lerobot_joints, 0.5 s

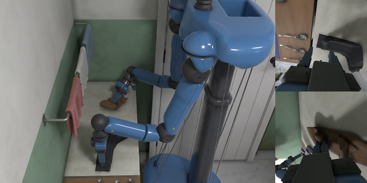R joints 35 -10 98 52 -84 2, 435 -246 814, 51 60 -61, -40 -46 -79, 7. L joints 5 10 105 0 -114 -5, 480 247 884, 0 0 -100, 0 -100 0, 55. Torso joints 698. Base. Camera 364 1187 2014, -4 -79 -62, -100 4 2
{"right_j1.pos": 34.5, "right_j2.pos": -9.7, "right_j3.pos": 97.6, "right_j4.pos": 52.5, "right_j5.pos": -84.0, "right_j6.pos": 2.2, "right_grip.pos": 7, "left_j1.pos": 4.6, "left_j2.pos": 9.5, "left_j3.pos": 104.8, "left_j4.pos": 0.0, "left_j5.pos": -114.4, "left_j6.pos": -4.8, "left_grip.pos": 59, "t1.pos": 698.3, "forward.pos": 0.0, "left.pos": 0.0, "turn_left.pos": 0.0}

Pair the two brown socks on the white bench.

{"right_j1.pos": 35.1, "right_j2.pos": -9.1, "right_j3.pos": 97.0, "right_j4.pos": 52.2, "right_j5.pos": -85.4, "right_j6.pos": 1.0, "right_grip.pos": 15, "left_j1.pos": 4.6, "left_j2.pos": 9.5, "left_j3.pos": 104.8, "left_j4.pos": 0.0, "left_j5.pos": -114.4, "left_j6.pos": -4.8, "left_grip.pos": 59, "t1.pos": 698.3, "forward.pos": 0.0, "left.pos": -0.1, "turn_left.pos": 0.0}
